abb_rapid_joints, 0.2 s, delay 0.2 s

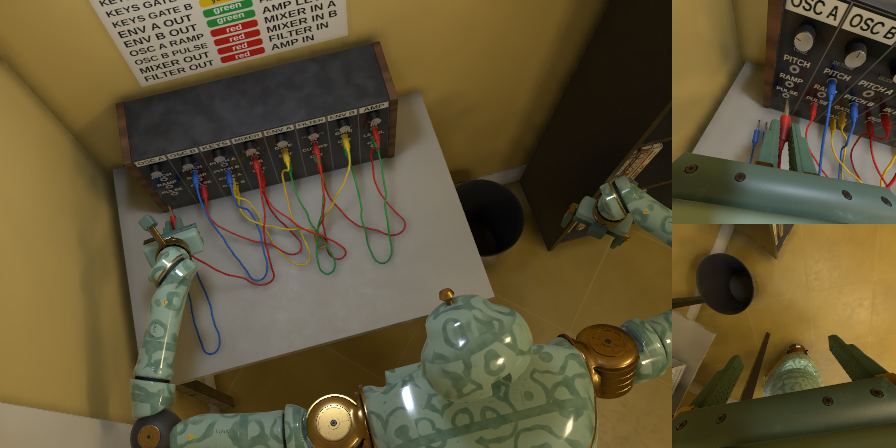R joints 74 85 -75 115 -127 94 -136, 414 -434 802, -1 -1 -100, -66 -75 1, 110. L joints 96 84 -77 104 80 -60 -129, 605 491 981, 76 8 -65, 11 -99 0, 12. Torso joints 217. Base. Camera 34 194 2227, 36 -3 -93, -23 -97 -6
T_ROB_R: MoveAbsJ [74.3,84.9,-74.9,114.7,-126.8,94.0,-136.5], vmax, fine, tool0;
T_ROB_R: g_MoveTo 110.0;
T_ROB_L: MoveAbsJ [95.7,83.6,-77.3,104.4,80.2,-59.9,-128.7], vmax, fine, tool0;
T_ROB_L: g_MoveTo 12.5;
Set_torso [216.7];
Set_base [0.0,0.0,0.0];

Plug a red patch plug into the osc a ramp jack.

T_ROB_R: MoveAbsJ [74.3,84.8,-75.0,114.6,-126.8,93.9,-136.4], vmax, fine, tool0;
T_ROB_L: MoveAbsJ [96.2,78.7,-83.3,92.9,84.1,-48.2,-145.0], vmax, fine, tool0;
T_ROB_L: g_MoveTo 0.0;
Set_base [0.1,0.0,0.0];
